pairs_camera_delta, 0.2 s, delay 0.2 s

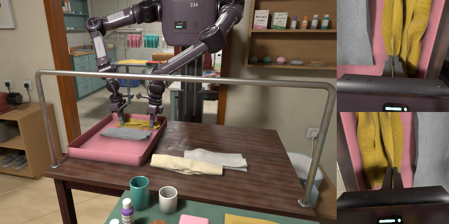R -247 56 1240, 17 93 32, -22 35 -91, 2. L -89 67 1208, -16 91 38, 22 -35 91, 2. Base. Camera 510, 0 -94 -35

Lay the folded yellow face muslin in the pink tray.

R: position x=+0 y=+2 z=+1 rotation rx=-0.4 ry=+0.1 rz=-0.2 grip=+10 | L: position x=+1 y=+1 z=+1 rotation rx=-0.1 ry=-0.1 rz=+0.4 grip=+10 | base forward=+0 left=+0 turn_left=+0.0
